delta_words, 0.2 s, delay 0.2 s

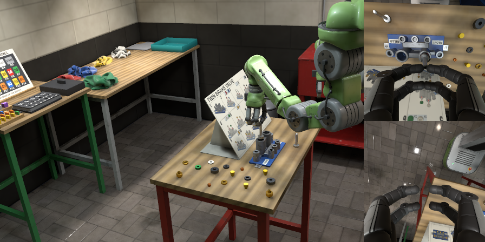R 618 755 1830, 0 100 0, -23 0 -97, 16, tips 19 -16 131, 18 16 131, -18 16 131, -18 -17 131. L 250 733 1530, 0 100 0, -49 0 -87, 4, tips 18 11 131, 18 -9 131, -18 -6 129, -18 6 129. Base. Camera 882, -4 41 91, 100 9 0

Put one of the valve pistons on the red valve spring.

R right 0t500500500i500500500m500501500r500500500 L down 19 near 1 close 4t500495497i500507496m500504497r500496497 B500500500
